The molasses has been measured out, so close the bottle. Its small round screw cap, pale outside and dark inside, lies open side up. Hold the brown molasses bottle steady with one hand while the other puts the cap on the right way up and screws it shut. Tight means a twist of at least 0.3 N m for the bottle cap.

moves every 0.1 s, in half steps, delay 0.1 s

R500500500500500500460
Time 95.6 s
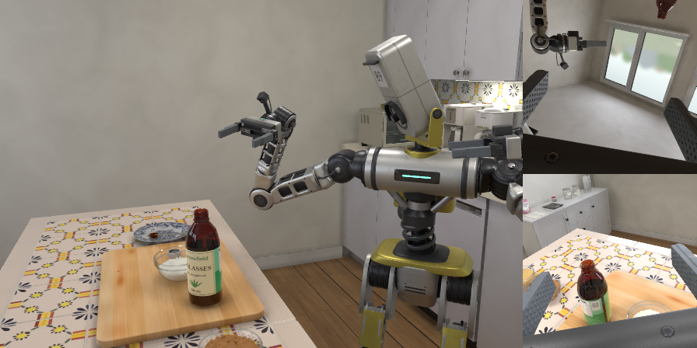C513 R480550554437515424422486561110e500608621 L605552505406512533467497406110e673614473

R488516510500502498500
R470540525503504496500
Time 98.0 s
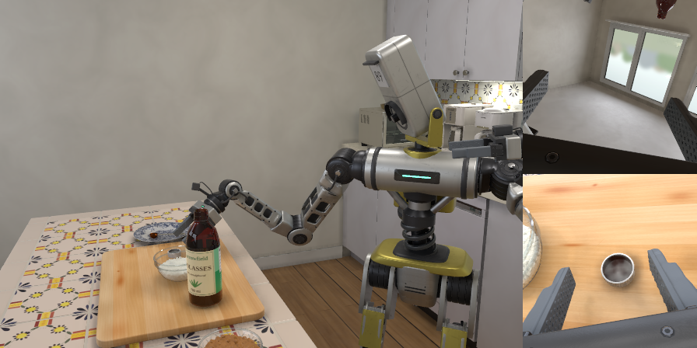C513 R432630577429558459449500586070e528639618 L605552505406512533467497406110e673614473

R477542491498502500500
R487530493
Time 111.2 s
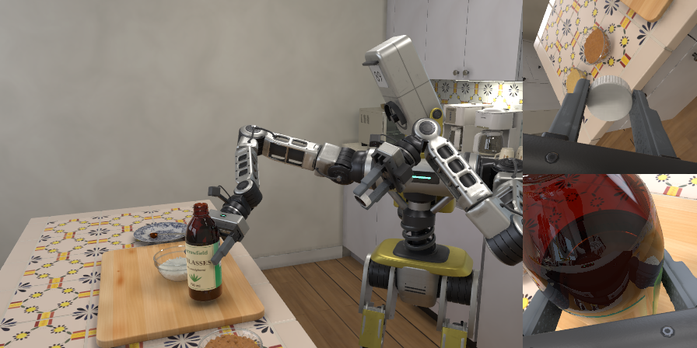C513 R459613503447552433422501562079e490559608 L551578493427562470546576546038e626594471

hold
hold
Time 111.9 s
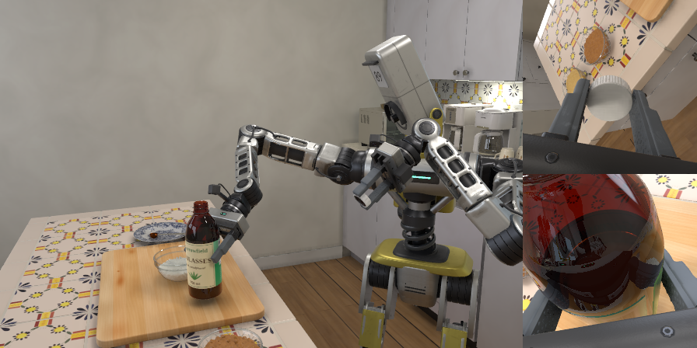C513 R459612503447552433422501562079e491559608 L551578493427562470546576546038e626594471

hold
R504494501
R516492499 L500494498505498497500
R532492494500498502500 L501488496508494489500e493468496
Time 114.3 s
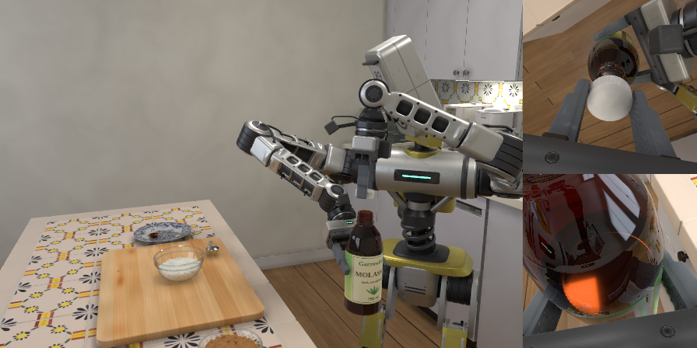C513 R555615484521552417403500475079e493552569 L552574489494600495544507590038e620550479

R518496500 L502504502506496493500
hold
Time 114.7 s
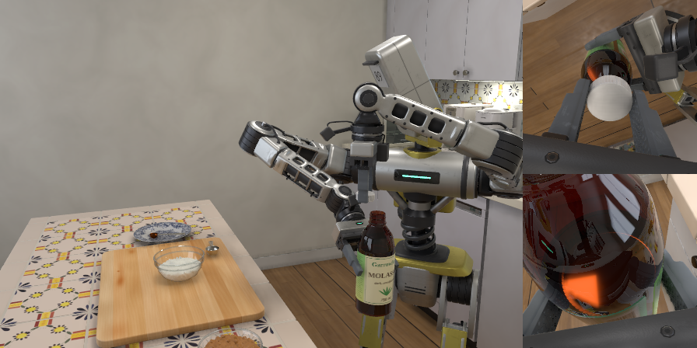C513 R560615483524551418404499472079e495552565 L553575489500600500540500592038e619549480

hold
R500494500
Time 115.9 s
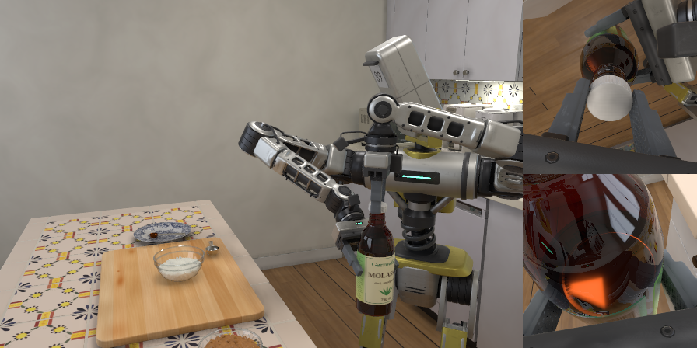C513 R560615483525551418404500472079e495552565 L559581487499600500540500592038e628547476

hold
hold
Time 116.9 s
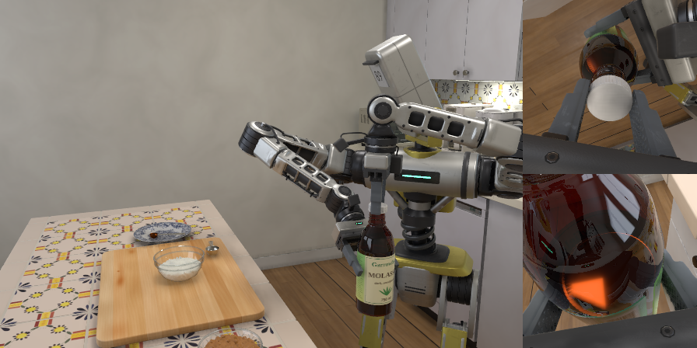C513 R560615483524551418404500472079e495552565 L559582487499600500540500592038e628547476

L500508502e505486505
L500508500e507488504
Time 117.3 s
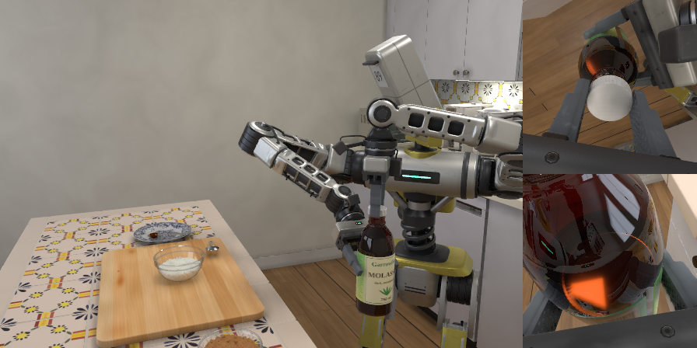C513 R560615483524551418404500472079e495552565 L559583487499600500540500592038e629545476

L500508502e504492503
L502508502e504492503
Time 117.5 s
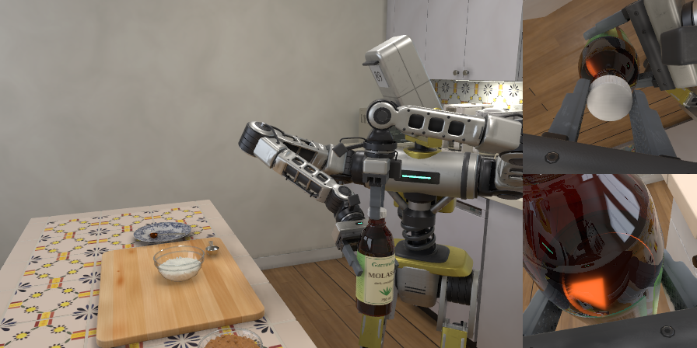C513 R560615483525551418404500472079e495552565 L559584487499600500540500592038e630544477

Le502496500
hold
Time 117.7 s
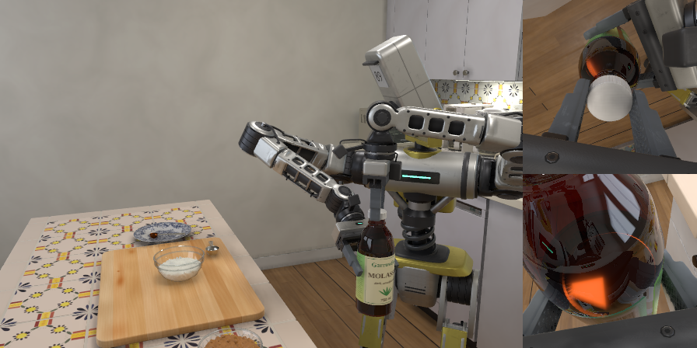C513 R560615484524551418404500472079e495552565 L559585487499600500540501592038e630543477

hold
hold
L500500502500526500500e503492505
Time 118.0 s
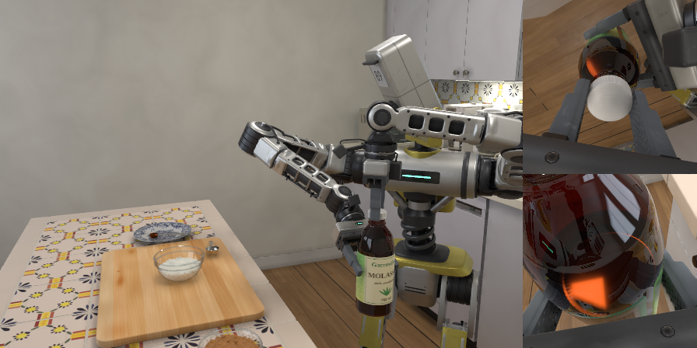C513 R560615483524551418404500472079e495552565 L559585487499600500540501592038e630543477

L500500502500556500500
L500500502500584500500
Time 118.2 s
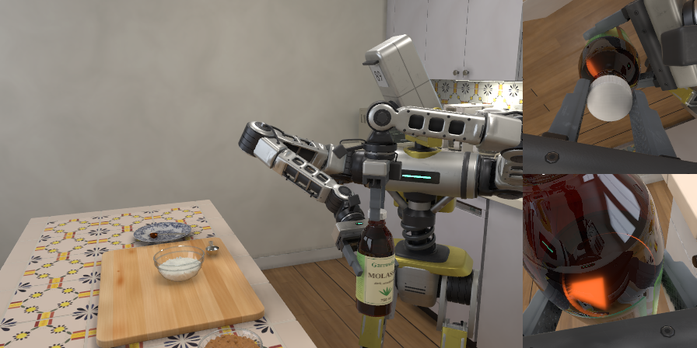C513 R560615483524551418404500472079e495552565 L559585487499600500551501586038e630542478

L502502502500600500500
L502502500500608502500
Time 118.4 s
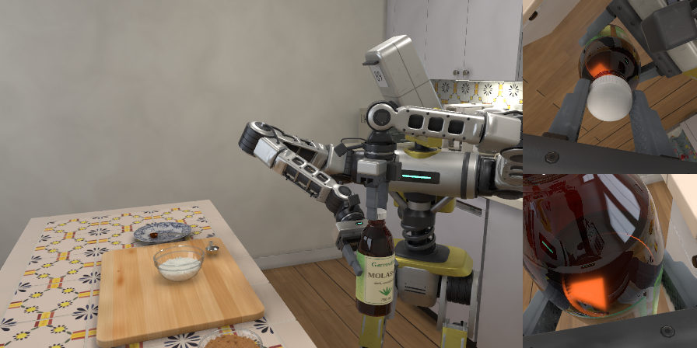C513 R560615483524551418404500472079e495552565 L559585487499600500576501565038e629544477

L502502502498610502500
L500502502498610502500
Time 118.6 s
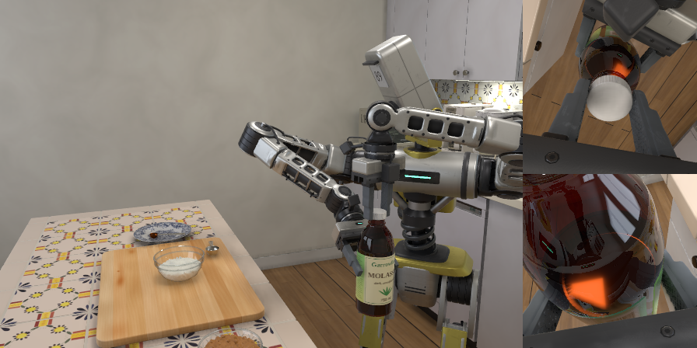C513 R560615483524551418404500472079e495552565 L559585487499600500595501530038e629546476

L500502502498610500500
L498502500500610500500
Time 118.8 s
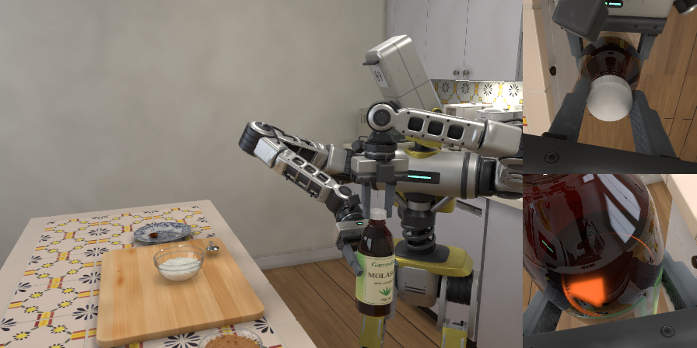C513 R560615483524551417404500472079e495552565 L559585487499600500600501490038e628548475

L500502500500606502500e504498499
L500500500500580502500
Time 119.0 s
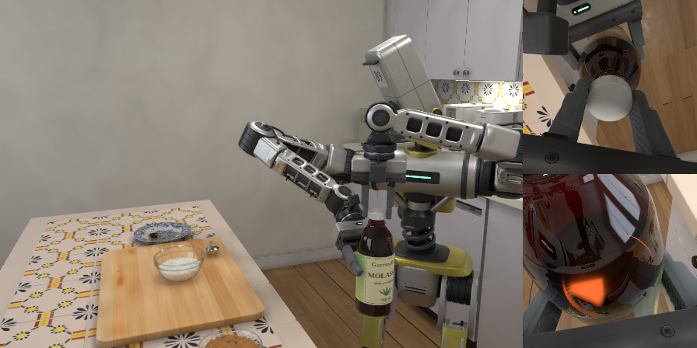C513 R560615483524551418404500472079e495552565 L559585487500600500592500461038e628549475

L500500502500554502500
L498500502500540502500
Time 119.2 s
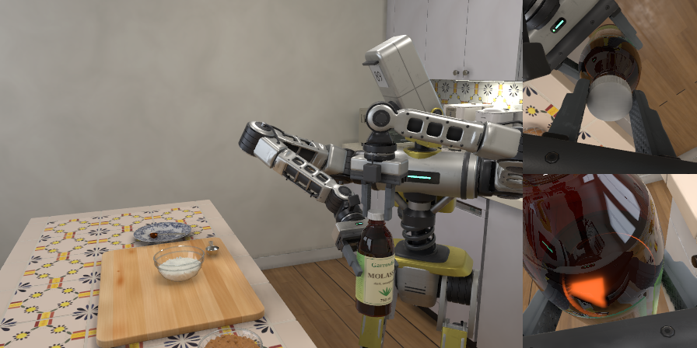C513 R560615483524551418404500472079e495552565 L559585487500600500576500434038e628547475

L498502502500536502500
L500500502499536504500
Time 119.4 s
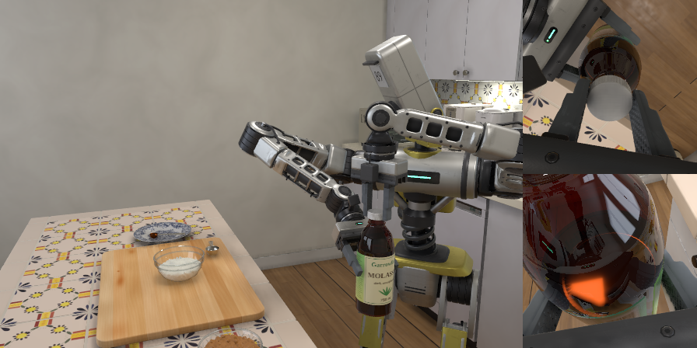C513 R560615483524551418404500472079e495552565 L559585487500600500565500424038e628548475

L500500502501536504500
L500500502502536502500e502500498
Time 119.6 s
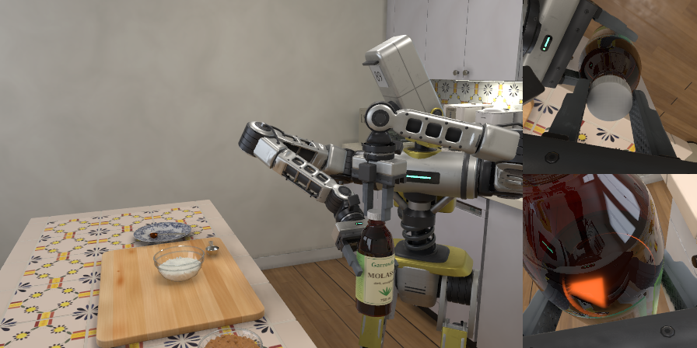C513 R560615483524551417404500472079e495552565 L559585487500600499551500414038e628549475

L498502502500536502500e506492501
L498500502500536502500e507488504
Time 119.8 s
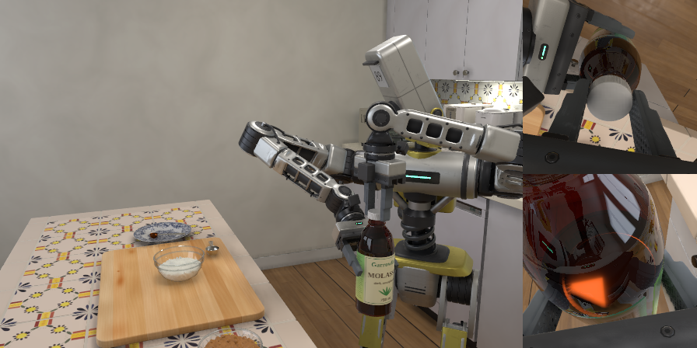C513 R560615483524552418404500472079e495552565 L559585487500600500542500409038e628549475

L500500502502536502500
L500500502501536504500
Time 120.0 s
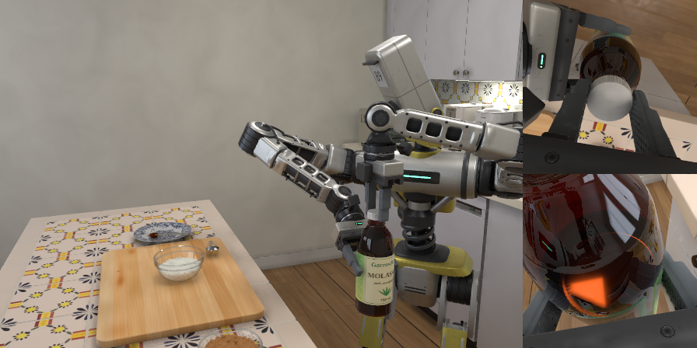C513 R560615483524551418404500472079e495552565 L559585487500600499530499405038e628547475

L500500502499542504500
L500502502500566502500
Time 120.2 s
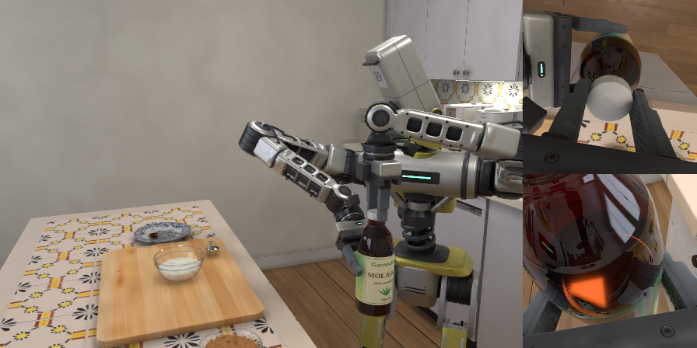C513 R560615483524551418404500472079e495552565 L559585487500600499513499401038e628548475

L498502502502588502500e504496499
L498502502502578502500
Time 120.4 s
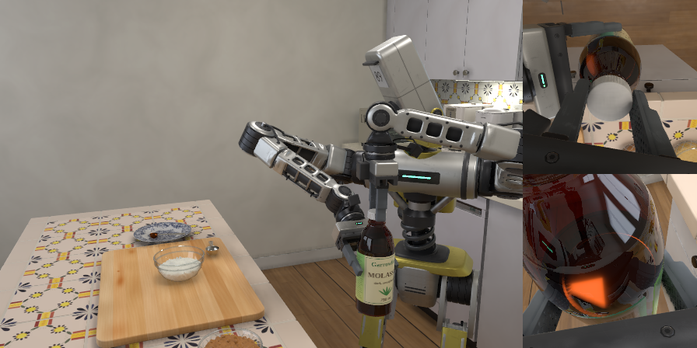C513 R560615484524551418404500472079e495552565 L559585487500600499486499401038e628548475

L500500502500554502500
L500500502502540502500
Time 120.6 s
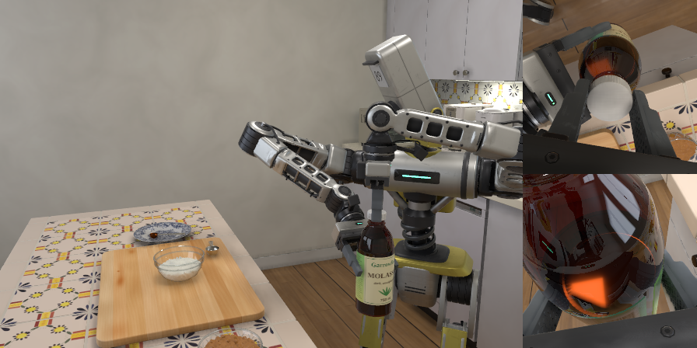C513 R560615483524551418404500472079e495552565 L559585487500600499461499408038e628548475

L500500502502536502500
L500500502502536502500
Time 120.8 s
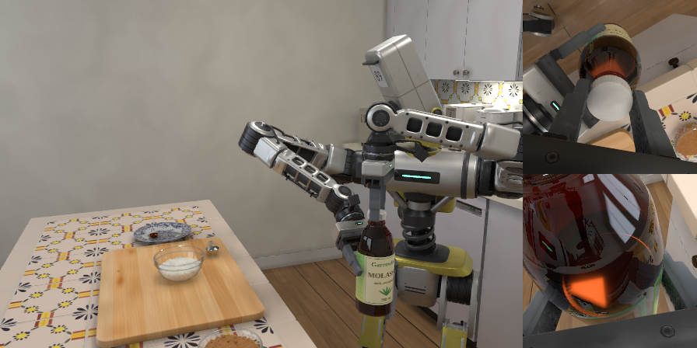C513 R560615483524551418404500472079e495552565 L559585487500600499452499413038e628548475

L500500502502542502500
L500502502500566502500e504492501
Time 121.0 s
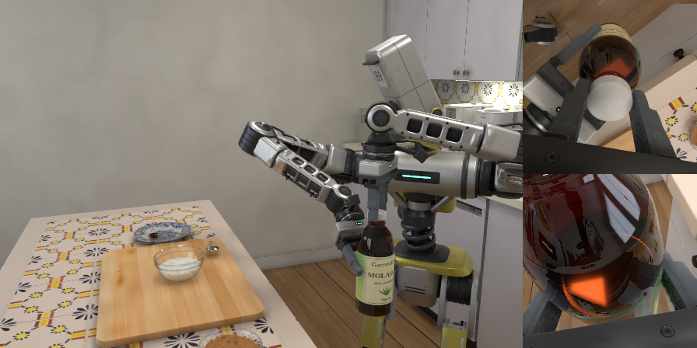C513 R560615483524551418404500472079e495552565 L559585487499600499440499420038e628549475

L500502502500592502500
L499500504500606502500e500504498
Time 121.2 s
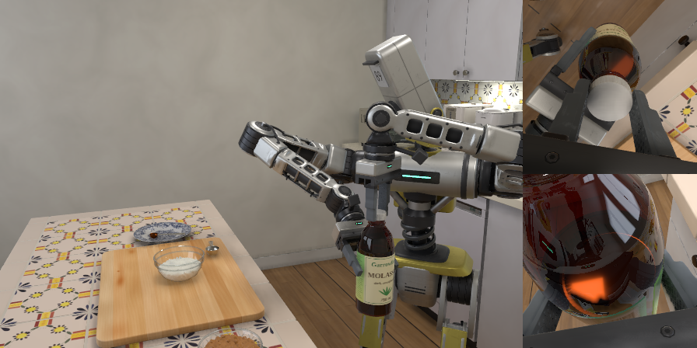C513 R560615483524551418404500472079e495552565 L559586487499600499424499435038e628548475

L500500502500610500500e502498500
L500500502500610500500
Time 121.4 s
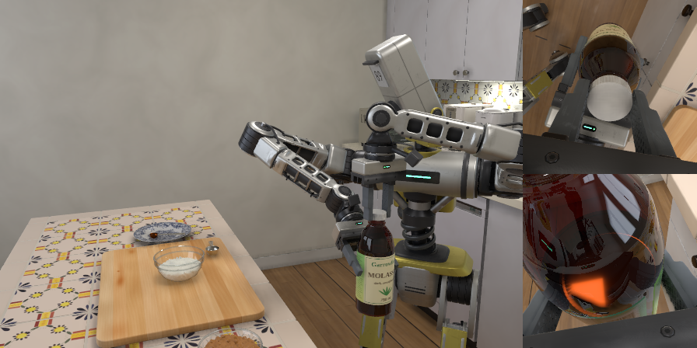C513 R560615484524551418404500472079e495552565 L559586487499600499405499468038e628549475

L500500502500610502500e501506496
L500502502500610502500e502496500
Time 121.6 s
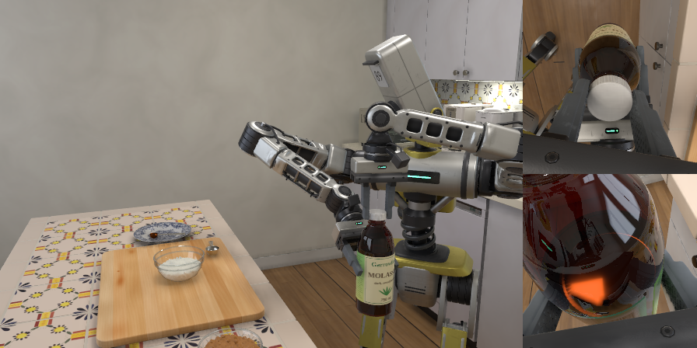C513 R560615483524551418404500472079e495552565 L559585487499600499400500508038e628548475

L500502502500610500500
L500500502500610500500
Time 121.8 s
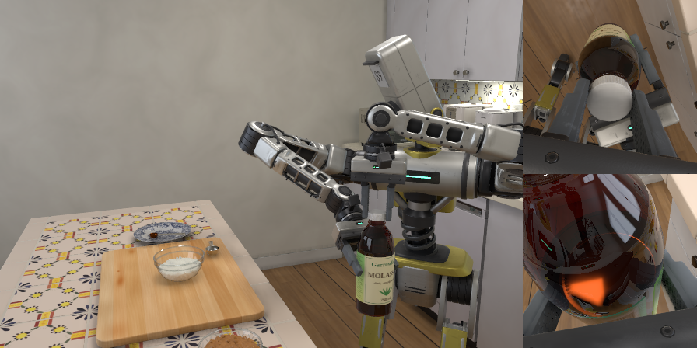C513 R560615483524551418404500472079e495552565 L559586487499600499416500555038e628548475

L500500502500608500500e499516494
L500500502502590502500
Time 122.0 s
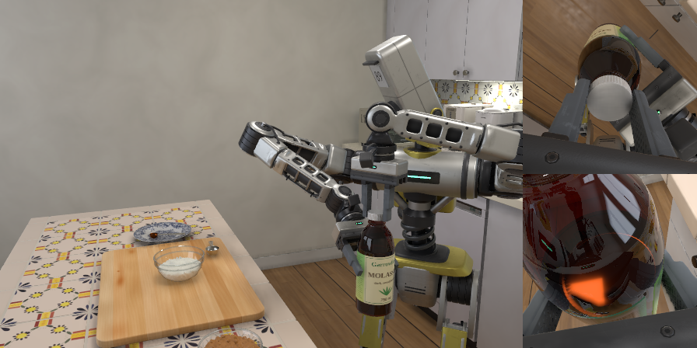C513 R560615483524551418404500472079e495552565 L559586487500600499444500583038e628550475

L500500502502566502500
L500500502502536500500
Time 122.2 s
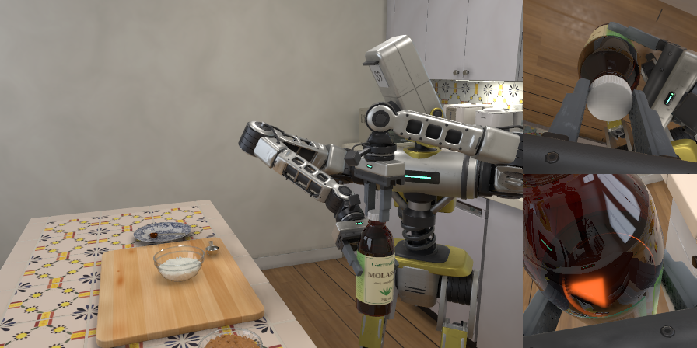C513 R560615483524551418404500472079e495552565 L559586487499600499466500594038e628550474

hold
hold
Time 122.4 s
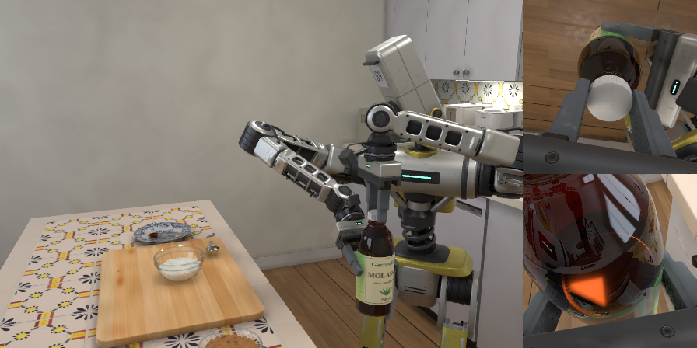C513 R560615483524552418404500472079e495552565 L559586487499600500481500598038e627551474

hold
L502500502500500502511
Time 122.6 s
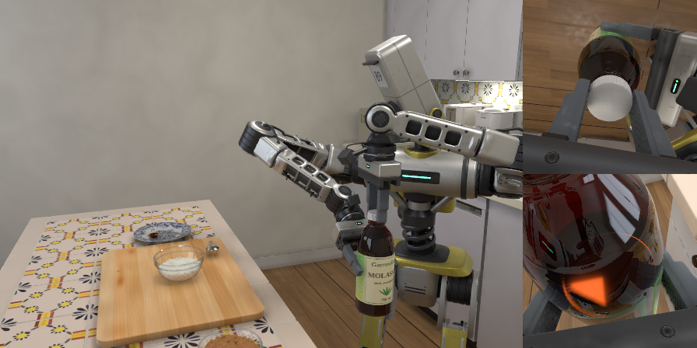C513 R560615483524552418404500472079e495552565 L559586487500600500482500598038e627551474

hold
hold
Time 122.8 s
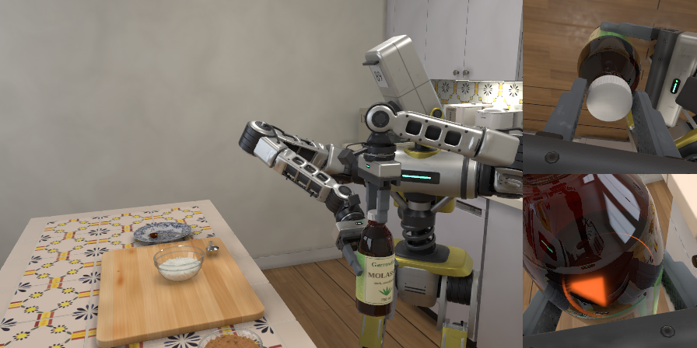C513 R560615483524551418404500472079e495552565 L559586487499600499482501598049e627551474

hold
L500500500502482500500
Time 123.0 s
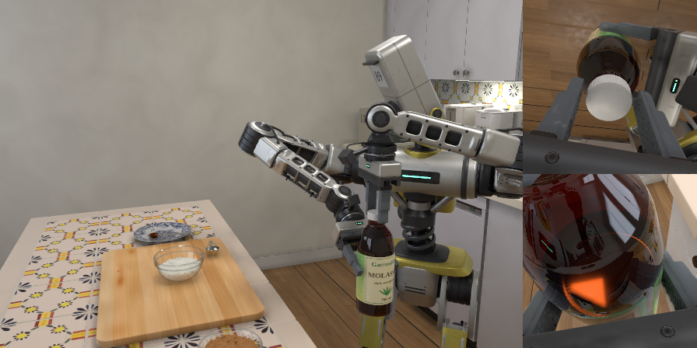C513 R560615483525551418404500472079e495552565 L559586487499600499482500598049e628551474

L500500500502454500500
L500498500502432500500
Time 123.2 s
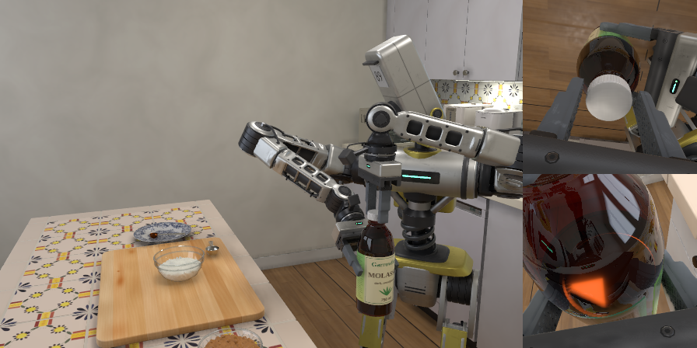C513 R560615483524551418404500472079e495552565 L559586487499600500477500597049e628551474

L502498502500424500500
L502500502500422500500e507482506
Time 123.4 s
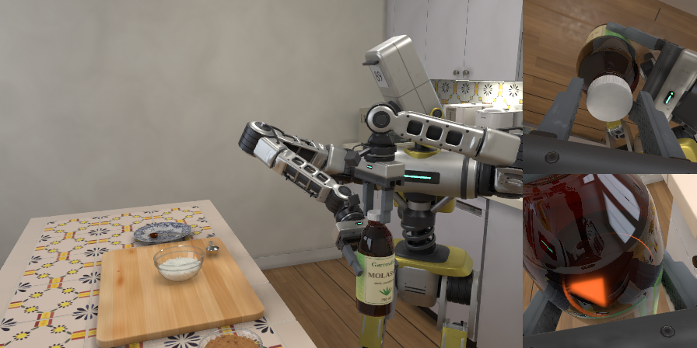C513 R560615483524551418404500472079e495552565 L559586487499600500455499589049e628550474

L500500500500422500500
L500498500502440500500
